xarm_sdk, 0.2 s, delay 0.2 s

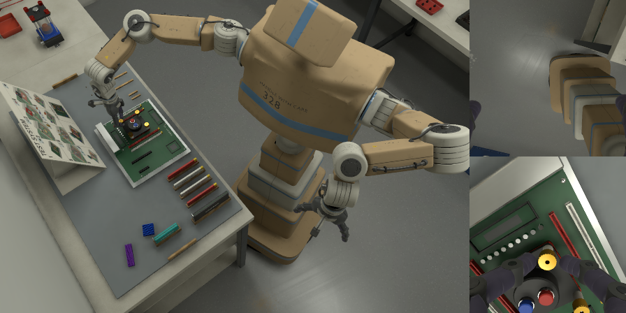R 317 -616 85, 0 0 -100, -80 -61 0, 22, tips 0 -19 146, 0 19 146. L 369 254 360, 0 0 -100, 0 -100 0, 126, tips 0 75 146, 0 -74 147. Base. Camera 776 244 1388, -39 -26 -88, -55 83 0
right.set_servo_cartesian([316.9, -616.0, 84.6, 180.0, 0.1, -52.7])
right.set_gripper_position(146)
right.move_thumb(0.0, -19.2, 145.8)
right.move_index(0.0, 19.1, 146.2)
left.set_servo_cartesian([368.9, 254.1, 360.2, -179.9, 0.1, -0.1])
left.set_gripper_position(850)
left.move_thumb(0.0, 74.6, 146.0)
left.move_index(0.0, -74.0, 146.6)
base.move(0.0, 0.0, 0.0)

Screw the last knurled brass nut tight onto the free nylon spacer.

right.set_servo_cartesian([317.6, -616.2, 84.9, 179.9, -0.2, -14.5])
right.set_gripper_position(0)
right.move_thumb(0.0, -12.4, 145.3)
right.move_index(0.0, 11.9, 145.8)
left.set_servo_cartesian([368.9, 254.0, 360.3, -180.0, 0.0, -0.1])
base.move(0.1, 0.0, 0.0)
